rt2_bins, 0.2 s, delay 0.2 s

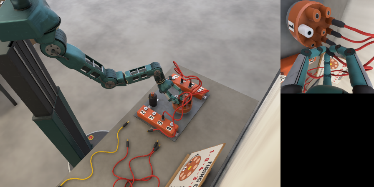R 649 -16 150, 60 -54 -59, 26 -56 78, 14, tips 0 -13 153, 14 8 151, -14 8 152. Base. Camera 455 -794 1180, -2 64 -77, 100 -6 -8

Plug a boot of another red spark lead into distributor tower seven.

0 127 128 125 136 134 126 255 128 128 126 128 128 128 128 128 128 128 128 128
